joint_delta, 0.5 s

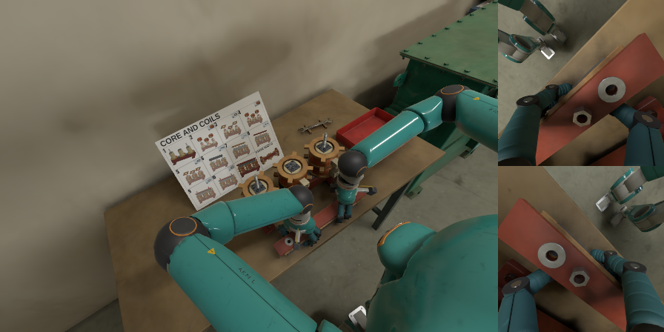R joints 81 48 -81 116 73 -80 -52, 364 -99 17, -4 -1 -100, -75 66 3, 50, tips 0 -35 145, 12 22 147, -12 42 147. L joints 98 45 -101 115 80 -64 -45, 363 85 16, -5 2 -100, 73 68 -2, 52, tips 0 37 145, 12 -21 147, -12 -42 147. Torso joints 450. Base. Camera 153 271 755, 60 -22 -77, -52 -84 -16

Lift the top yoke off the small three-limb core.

R505502501508502496500511t500494500i500506500m500506500 L511503496505511503489511t500506500i500494500m500493500 B500500500
